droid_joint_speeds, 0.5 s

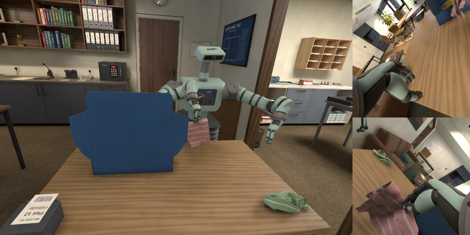R joints 67 51 -32 134 99 -137 119, 468 -138 234, 14 1 -99, 99 5 14, 0, tips 12 29 105, 18 40 105, 2 40 106. L joints 62 58 -31 91 105 -87 17, 590 228 173, 0 0 -100, -71 70 0, 34, tips 13 -16 105, 18 -63 105, 4 -63 105. Torso joints 211. Base. Camera 1302 -373 566, -93 14 -35, 13 99 5

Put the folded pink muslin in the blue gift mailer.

[-0.56, 0.34, 0.69, 0.13, 0.04, 0.27, -0.57, 1.00, 0.000, 0.000, 0.000, 0.000, 0.000, 0.000, 0.000, 0.000, 0.000, 0.00, 0.00, 0.00, 0.00, 0.00, 0.00, 0.00, 0.58, 0.000, 0.000, 0.000, 0.000, 0.000, 0.000, 0.000, 0.000, 0.000, -0.001, 0.000, 0.000, 0.000]
